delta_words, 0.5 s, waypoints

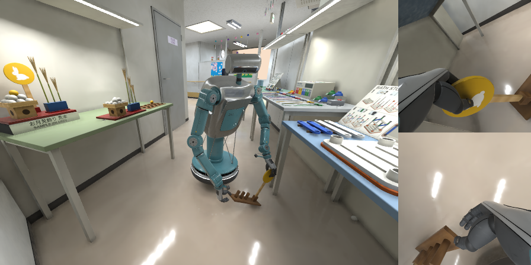R 203 825 808, 76 54 35, -50 84 -22, 27, tips 15 26 124, 21 67 125, 4 69 125. L 572 772 980, -3 100 -7, -44 5 90, 3, tips 16 -37 124, 22 -54 126, 5 -55 126. Base. Camera 1036, -1 37 93, 100 1 0

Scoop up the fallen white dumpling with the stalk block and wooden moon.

R right 23 down 22 away 17 cw 1 tipright 1 open 1t500500501i500501500m500500500 L left 1 down 3 away 1 tipaway 0 close 3t505476490i498515493m499509496
